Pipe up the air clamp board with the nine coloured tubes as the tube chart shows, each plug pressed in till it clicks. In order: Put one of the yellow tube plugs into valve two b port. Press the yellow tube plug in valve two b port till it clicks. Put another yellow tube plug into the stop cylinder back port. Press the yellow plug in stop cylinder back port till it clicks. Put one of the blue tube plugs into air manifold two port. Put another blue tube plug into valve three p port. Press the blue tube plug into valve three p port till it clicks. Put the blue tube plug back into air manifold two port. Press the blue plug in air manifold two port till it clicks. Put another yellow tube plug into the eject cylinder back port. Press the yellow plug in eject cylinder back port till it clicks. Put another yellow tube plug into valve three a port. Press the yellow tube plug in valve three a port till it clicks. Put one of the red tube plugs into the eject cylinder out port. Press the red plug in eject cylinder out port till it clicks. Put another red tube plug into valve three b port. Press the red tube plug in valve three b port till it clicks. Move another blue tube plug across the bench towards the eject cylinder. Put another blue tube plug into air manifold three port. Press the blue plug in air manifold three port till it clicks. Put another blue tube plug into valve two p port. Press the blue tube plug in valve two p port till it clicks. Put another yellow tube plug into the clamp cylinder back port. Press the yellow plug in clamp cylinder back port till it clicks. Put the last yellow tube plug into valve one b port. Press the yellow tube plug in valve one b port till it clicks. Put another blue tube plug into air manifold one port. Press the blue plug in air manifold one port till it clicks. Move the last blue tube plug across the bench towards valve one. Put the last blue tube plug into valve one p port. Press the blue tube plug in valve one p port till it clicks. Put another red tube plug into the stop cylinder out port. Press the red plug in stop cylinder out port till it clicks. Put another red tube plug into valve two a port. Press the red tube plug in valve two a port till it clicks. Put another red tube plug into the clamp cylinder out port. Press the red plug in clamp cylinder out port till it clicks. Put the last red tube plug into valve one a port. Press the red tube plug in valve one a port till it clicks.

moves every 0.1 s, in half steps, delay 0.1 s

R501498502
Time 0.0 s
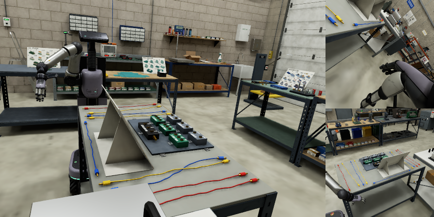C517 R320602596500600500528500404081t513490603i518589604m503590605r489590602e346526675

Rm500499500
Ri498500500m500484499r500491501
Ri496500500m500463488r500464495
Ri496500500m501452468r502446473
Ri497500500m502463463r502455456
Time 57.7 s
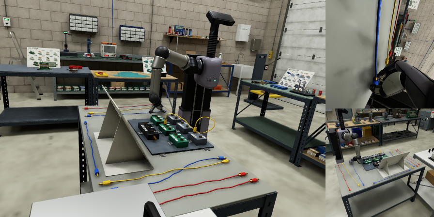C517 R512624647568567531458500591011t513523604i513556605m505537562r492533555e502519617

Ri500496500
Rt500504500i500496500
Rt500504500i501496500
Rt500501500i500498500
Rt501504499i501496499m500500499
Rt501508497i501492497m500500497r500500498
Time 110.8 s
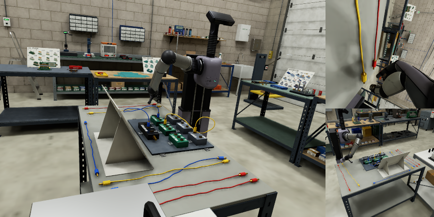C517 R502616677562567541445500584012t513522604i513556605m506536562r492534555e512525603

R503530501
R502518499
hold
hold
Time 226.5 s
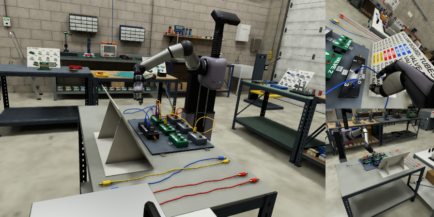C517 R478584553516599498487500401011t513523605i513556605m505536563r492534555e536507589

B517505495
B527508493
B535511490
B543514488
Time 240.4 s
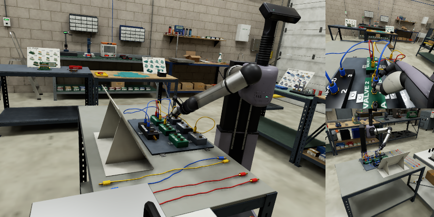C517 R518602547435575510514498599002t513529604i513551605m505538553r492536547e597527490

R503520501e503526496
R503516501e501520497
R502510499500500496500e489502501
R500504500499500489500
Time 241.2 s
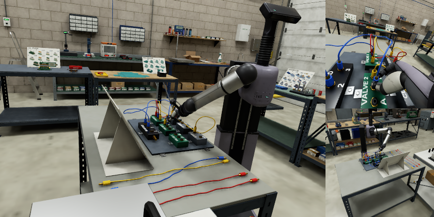C517 R518607547444583510514498599002t514530604i513551605m505538553r492536547e591525491

R492500502491502441500
R495500503491500444500
R499500503493500461500
R501500502
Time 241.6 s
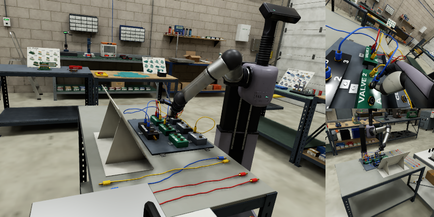C517 R517607548474596506514498599002t514530604i513551605m505538553r492536547e575513500

R503502501500500491500
hold
hold
hold
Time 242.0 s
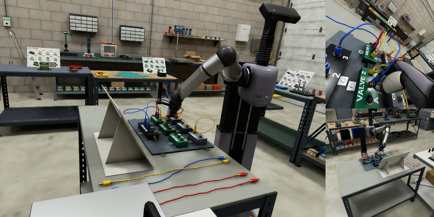C517 R518607548483598504514498599002t514530604i513551605m505538553r492536547e572511503

hold
hold
hold
R504502498t501516494i503484494
Rt501522490i504478490
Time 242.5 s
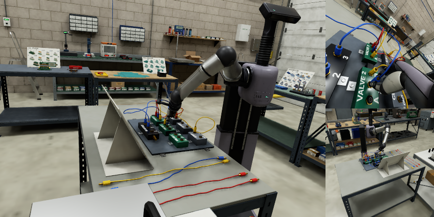C517 R518607548483598504514498599002t514530604i513551605m505538553r492536547e572511503

R504508498t501523490i504477490r500501500
R504512498
R503516501t502523490
R503518501
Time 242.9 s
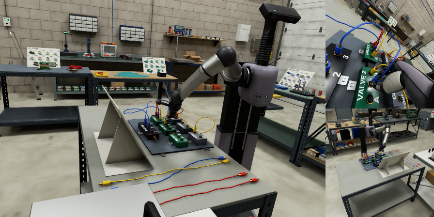C517 R518607547483598505514498599001t513530604i514551605m505538553r492536547e572511502

hold
hold
hold
R502504499t502520491i503479490m500500501r500499500
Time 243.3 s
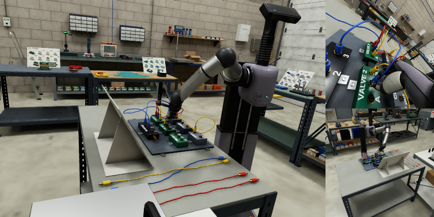C517 R518609547483598505514498599001t514530604i515551605m505538553r492537547e571512502

R503498501t500509497i500489496m500499504r500498503
R503496501t499496500i499502500m500499507r500500505
R503496501t499492501i499506501m500499505r500498507
R503490501498500501500t499491501i499507501
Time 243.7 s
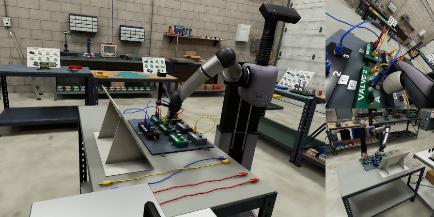C517 R518608547483599504514498599002t513529604i513551605m505537556r492535549e571512502

R503482501i500506500m500500502r500499504
R503476501496500502500t500497500i500504500r500500502
R503474501m500500502
R503480501i500502500m500500502
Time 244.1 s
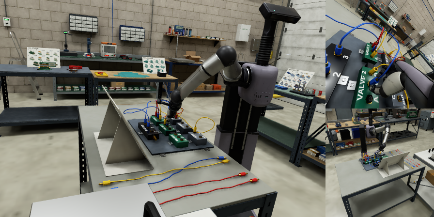C517 R518606547483598503514499599014t512521605i513558605m505536560r492534555e572510503

R501486502
R503492501i500500499m500500502
Ri500498500
hold
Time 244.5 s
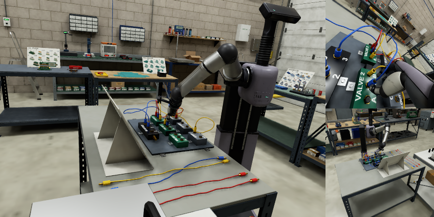C517 R518604547483598503514500599014t512521604i513559605m505536562r492534555e573508503

hold
R501498502499500498500t500505500i500493500
Ri500495500
Ri500494500
R501498502499500498500t500504500i500494500
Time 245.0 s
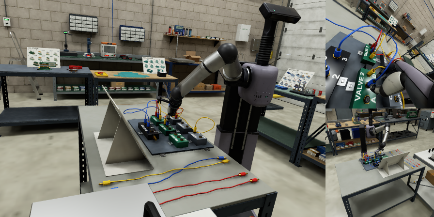C517 R518604547483599502514500599008t512524604i513554606m506536563r492534555e573508504

Rt500504500
Rt500504500
R503504501t500502499i500496499
R503512501t501508497i502489496m500500498r500500499
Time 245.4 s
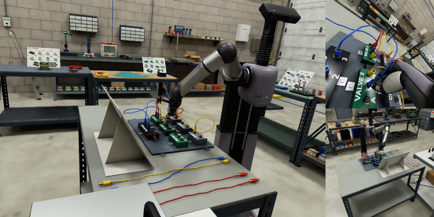C517 R518603548484599502514500599001t513529604i513549606m506536563r492534555e572507504

R503524501t500501500i500499500m500501500r500499500
R503532501t500503500i500496499
R502536499t501510497i502490496m500500498r500500498
R500536496499500498500t502519492i503484492
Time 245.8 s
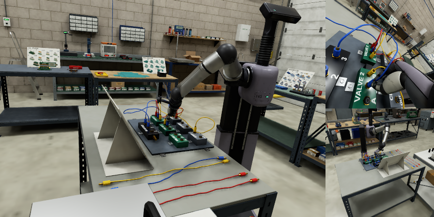C517 R518605548484599502514500599000t513529604i514545605m506537562r492533555e571509504

R500530496t502519492i503486493
R498528496t501518493i502487494m500500497r500500498
R497514495t501519493i503484493r500500498
R499500494t501521492i503483492m500500497r500500498e497492506
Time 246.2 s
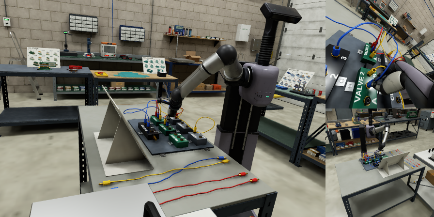C517 R518606549483599502514500599000t514530604i514543604m506536559r492534553e571510503

R497498495m500500497r500500498
Rt502518493i503484493r500500498
Rt501514495i502487494m500500497r500500498
Rt501510497i501490496r500501498
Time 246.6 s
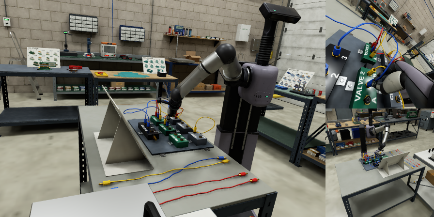C517 R518605548485599502514500599000t512531604i514544605m506537556r492534550e571508504

Rt501508498i501493498r500501498
Rt501506498i501495498m500501499
R502500499t501505499i501496499m500501500
Rt501500499i500502499m500500502r500499503
R503498501499500498500t501494500i499508500m500499506r500500506
Rt501493500i499510500m500499504r500500506
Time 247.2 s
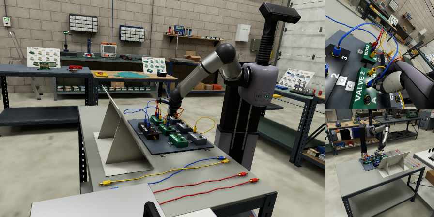C517 R518605548485599502514500599000t512530604i514546605m506537554r492535548e571508504

R509490500t500493500i499510500m500500506r500500505
R520476499i499506500
R532454497m499500504
R540430495
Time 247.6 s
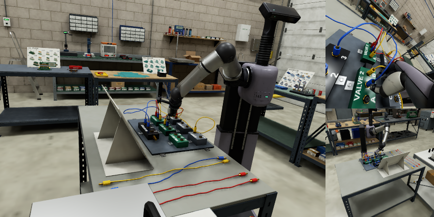C517 R519604548485599502514500599011t513523604i513556605m506537561r492534555e572507504

R538416495
R528414497i500499500
R515426499501500502500
R506444499
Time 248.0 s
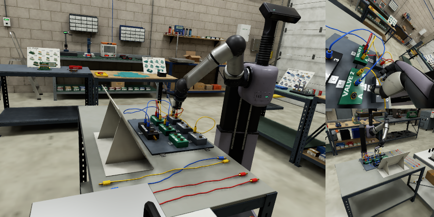C517 R525592547485599502514500599012t513522604i513557605m505536563r492534555e582498506

R502464499t500501500
hold
hold
hold
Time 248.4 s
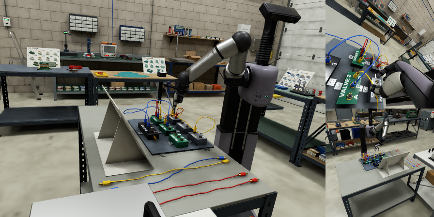C517 R525584547485599502514500599011t513522604i513556605m505536563r492534555e587494507

hold
R503498501 B504501502
B515504506
B530507512
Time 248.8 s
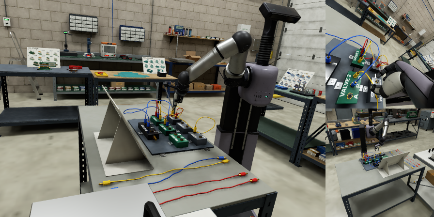C517 R526584546485599502513500599011t513523604i513556605m505536563r492534555e587494507

B544511516
B551513519
B550513519
B543511517
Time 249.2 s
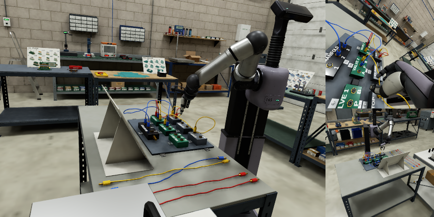C517 R534584520484599502508500600011t513523604i513556605m505536563r492534555e596494488

B530507512
B514503506
hold
hold
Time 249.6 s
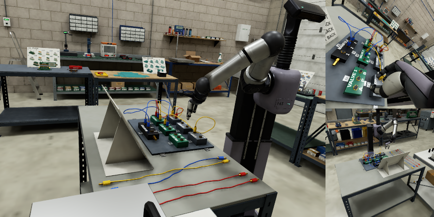C517 R539584506484599501505499600011t513523604i513556605m505536563r492534555e603494472

hold
hold
hold
hold
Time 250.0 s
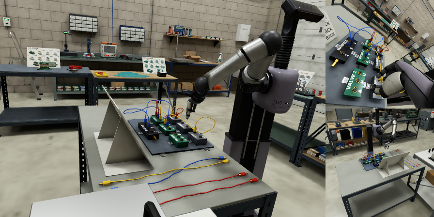C517 R538584507484599501505500600011t513523604i513556605m505536563r492534555e603494473

hold
hold
hold
hold
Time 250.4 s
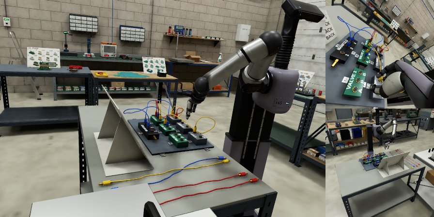C517 R538584507484599501505500600011t513523604i513556605m505536563r492534555e603494473

R520498487501496493500
R540500472500492482500
R565500452499484469500
R583502438501478454500
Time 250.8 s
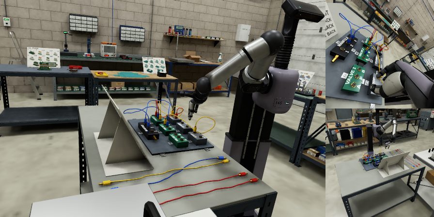C517 R542584504490600501502500600011t513523604i513556605m505536563r492534555e604493473

R591504429503472442500
R594510425506468431500
R591522424509466427500
R589536425513466427500e453524489
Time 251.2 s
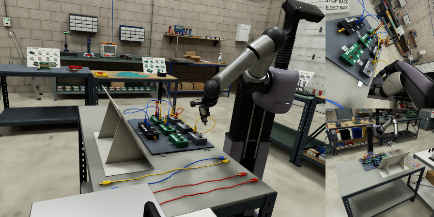C517 R558585493523597504486499599011t513523604i513556605m505536563r492534555e606490476

R586558427516466428500
R582576432518468432500
R570586445517474443500
R556584457515480456500
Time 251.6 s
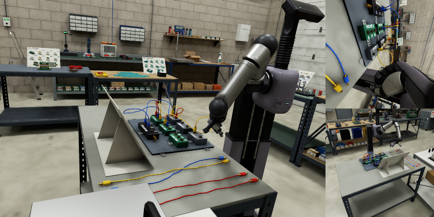C517 R573595481558579522466499594011t513523604i513556605m505536563r492534555e598497471

R540570472508488473500
R527552483504494486500
R516532492
R509516495
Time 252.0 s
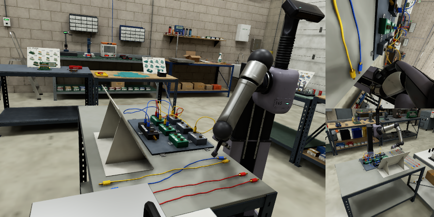C517 R580606476567567531459499591011t513523604i513556605m505536563r492534555e594511465

hold
R503502501
hold
hold
hold
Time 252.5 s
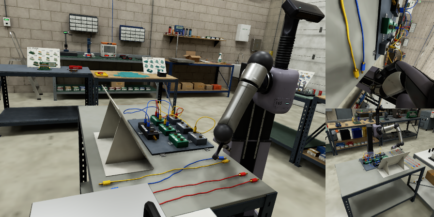C517 R581608476568567530459500591011t513523604i513556605m505536563r492534555e594513464

R502520504500498500500
R503542505
R503562505
R502570504500498500500
R501562502
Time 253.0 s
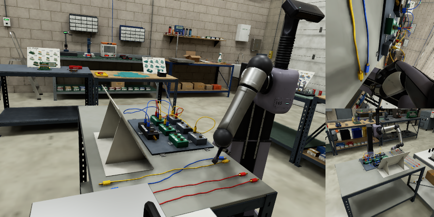C517 R581613476567567531458500591011t513523604i513556605m505536563r492534555e593518462

R501548502
R501530502
R503518501
hold
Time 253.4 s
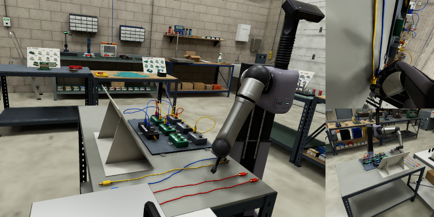C517 R581623476567567532458499591011t513523604i513556605m505536563r492534555e592526461

hold
hold
Rt500503500i500497500
R501498502498500501500i500496500
hold
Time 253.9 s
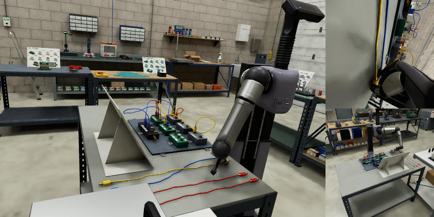C517 R581624476567567532458500591010t513523604i513556605m505536563r492534555e592527460

Rt500503500i500496500
Ri500496500
Rt500503500
Rt500499500i500499500
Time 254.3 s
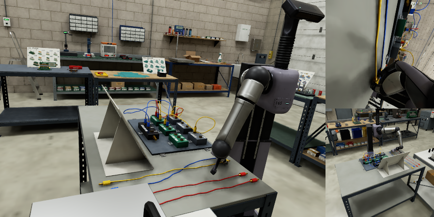C517 R581624476567567531458500591005t513526604i513552605m505536563r492534555e592526460

Rt500504499i500496498m500500499r500500499
R501486502t501508498i502491497m500500497r500500497
R501462502t501514495i502487495
R501428502500502500500t501513496
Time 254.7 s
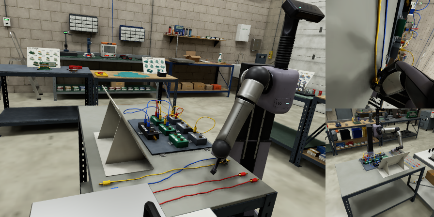C517 R581623476567567531458500591004t513527604i513550605m505537562r492534554e592526461

R502396504502508499500t501513496m501500497r500500498e502414526
R501370506501514497500r500500498e500396538
R501352511501518497500r500500498e504386550
R501344522501522497500m500500497r500500498e511382562
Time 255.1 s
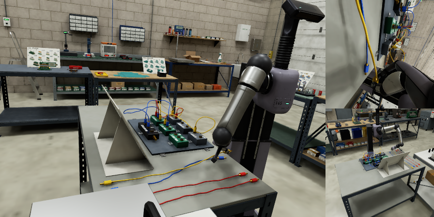C517 R581608476568567529461500592003t513528604i513549605m506537558r492534552e593513464

R501342540500526500500e519382574
R501346561500530504500r500500498e529386584
R501352579500532509500m500500498r500501498e541392594
R502360594499534514500
